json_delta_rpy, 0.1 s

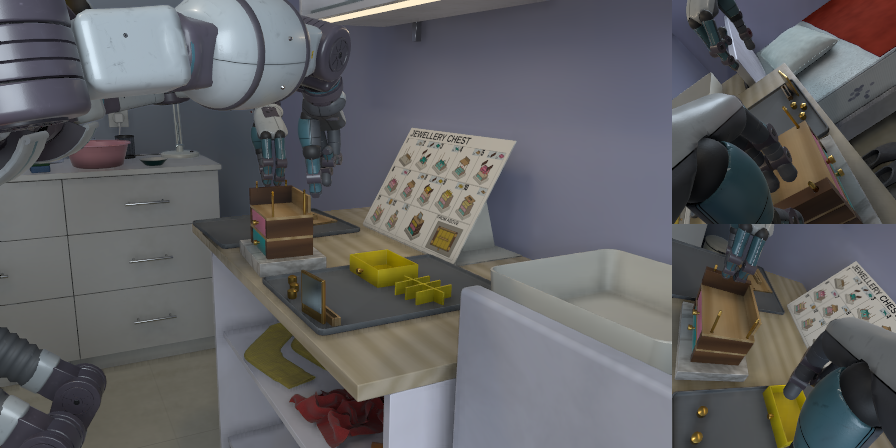R 660 -182 221, 2 5 -100, 36 93 5, 37, tips 21 18 153, 21 98 154, 8 55 92. L 583 146 178, 0 -6 -100, -25 97 -6, 27, tips 21 -34 153, 33 -82 154, 9 -82 154. Base. Camera 529 -1208 388, 15 96 -23, 99 -15 0

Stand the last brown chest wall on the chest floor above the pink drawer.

{"left": {"position": {"x": 1.5, "y": 9.7, "z": 6.0}, "rotation": {"roll": 0.0, "pitch": -0.1, "yaw": 0.5}}}
